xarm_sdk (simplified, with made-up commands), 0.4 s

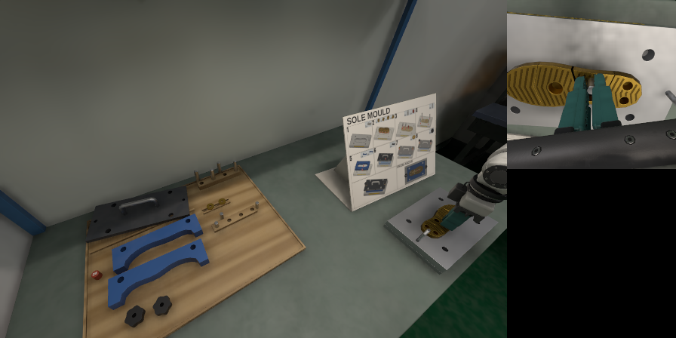R 458 -473 61, 0 -1 -100, -15 99 -1, 10. Base. Head -35 42. Camera 510 147 541, 61 -42 -67, -57 -82 0
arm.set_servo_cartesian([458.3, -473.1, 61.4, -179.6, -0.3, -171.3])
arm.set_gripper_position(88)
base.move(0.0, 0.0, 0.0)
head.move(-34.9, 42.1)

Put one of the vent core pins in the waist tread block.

arm.set_servo_cartesian([457.9, -472.1, 38.9, -179.9, 0.1, -171.3])
arm.set_gripper_position(3)
head.move(-34.8, 42.1)
